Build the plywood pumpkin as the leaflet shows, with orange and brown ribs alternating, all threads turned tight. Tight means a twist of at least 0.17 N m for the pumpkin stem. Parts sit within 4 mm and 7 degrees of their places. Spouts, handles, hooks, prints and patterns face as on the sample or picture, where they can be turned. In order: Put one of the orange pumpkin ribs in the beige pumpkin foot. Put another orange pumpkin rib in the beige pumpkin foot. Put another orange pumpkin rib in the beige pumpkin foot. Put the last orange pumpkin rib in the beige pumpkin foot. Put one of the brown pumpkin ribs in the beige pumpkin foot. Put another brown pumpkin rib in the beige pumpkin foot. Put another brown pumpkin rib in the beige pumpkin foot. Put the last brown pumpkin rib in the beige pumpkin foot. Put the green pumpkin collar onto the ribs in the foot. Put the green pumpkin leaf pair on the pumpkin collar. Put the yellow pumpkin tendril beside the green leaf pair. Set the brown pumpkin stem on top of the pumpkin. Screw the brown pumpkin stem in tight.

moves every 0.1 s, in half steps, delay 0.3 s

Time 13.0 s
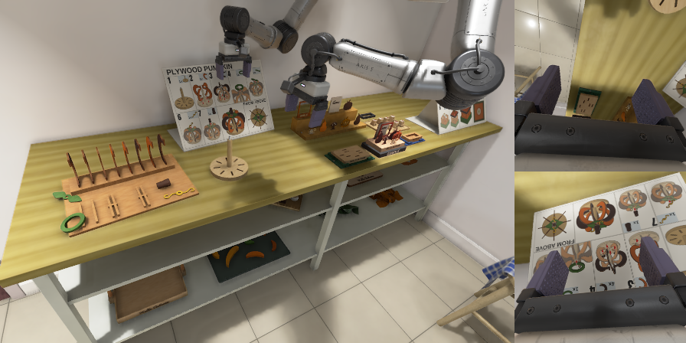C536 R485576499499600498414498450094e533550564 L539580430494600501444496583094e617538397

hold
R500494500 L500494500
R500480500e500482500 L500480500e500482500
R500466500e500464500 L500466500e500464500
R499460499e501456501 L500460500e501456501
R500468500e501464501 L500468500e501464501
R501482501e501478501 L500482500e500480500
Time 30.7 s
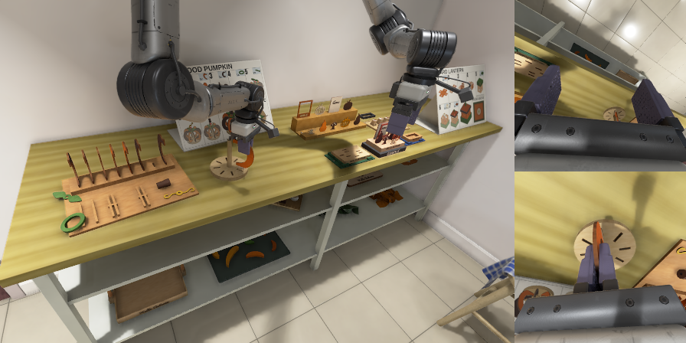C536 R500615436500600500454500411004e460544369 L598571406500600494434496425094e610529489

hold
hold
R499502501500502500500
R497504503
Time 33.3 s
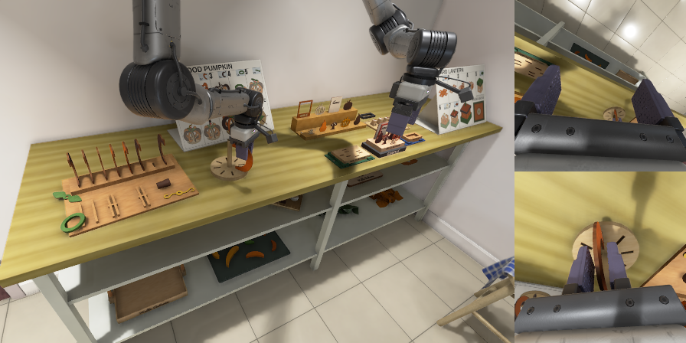C536 R499619437500600500453500412021e460544371 L598571406500600494434496425094e610529489

R500456497
R496430498501504499500
R489410500504510496500
R467420500512532492500
R446444498519558488500
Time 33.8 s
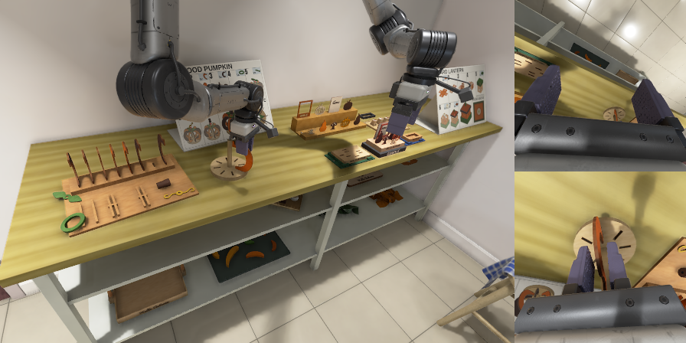C536 R499613436500600500452500412021e460544370 L598571406500600494434496425094e610529489

R431470499526578490500
R429490500533588494500
R431500499538588503500
R429500500542586513500
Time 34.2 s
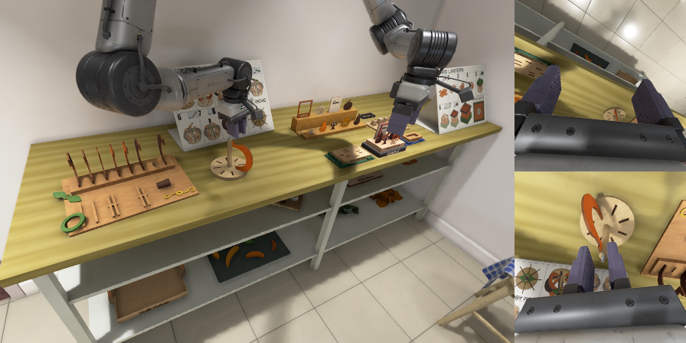C536 R491598436508599509429512431021e446540365 L598571406500600494434496425094e610529489

R431502499537584526500
R428502499531580539500
R427504497521578549500
R427504494510578556500
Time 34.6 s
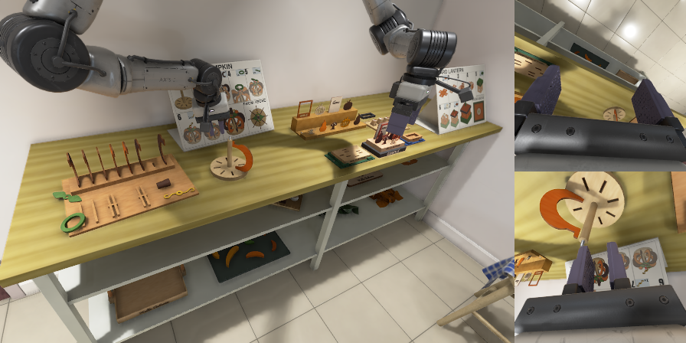C536 R476597436515595529402517493021e420530365 L598571406500600494434496425094e610529489

R427504494500576559500
R427502494495574562500
R427502494488576560500
R427502494482576557500
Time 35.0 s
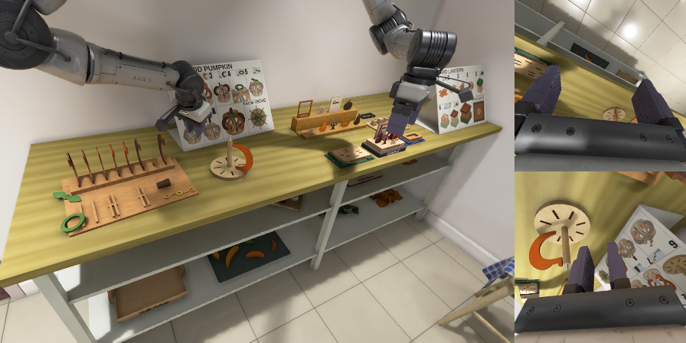C536 R462598435502593536411485544021e407522367 L598571406500600494434496425094e610529489

R428504493471578548500e464478525
R428504490460578537500
R430504489455582522500
R431504490454584509500
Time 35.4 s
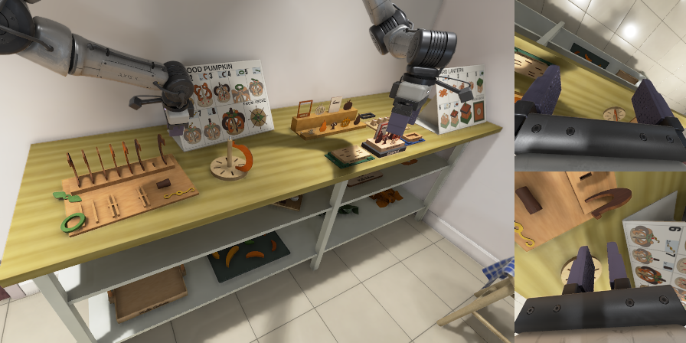C536 R444599433479592533470462587021e399518372 L598571406500600494434496425094e610529489

R433504489456586500500
R434504490462588491500
R428504490469586485500
R423504490477578481500
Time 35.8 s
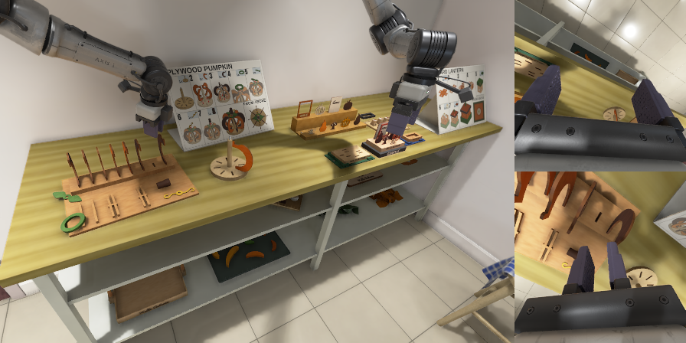C536 R431599431479596518524488596021e388510380 L598571406500600494434496425094e610529489

R430510491485554484500e477456510
R446518495493528490500e496486493
R473522495
R492518500
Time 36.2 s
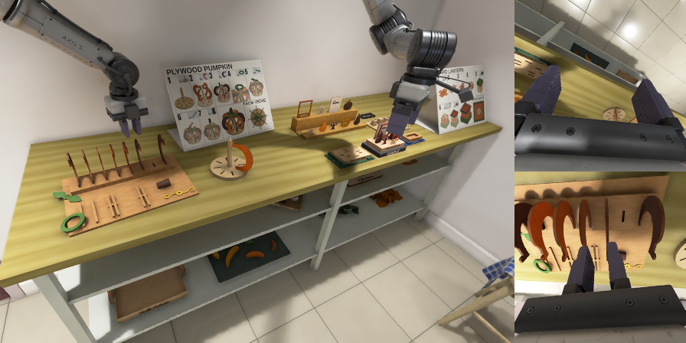C536 R414601429497600502579502561021e378496387 L598571406500600494434496425094e610529489

R500514503500502500500
R500510500
R501506499
hold
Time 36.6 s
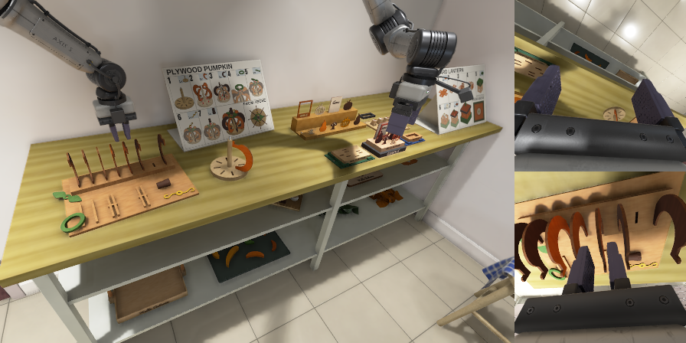C536 R408605429500600500584500555021e378495386 L598571406500600494434496425094e610529489

hold
hold
R500514500
R500528500
R499540501
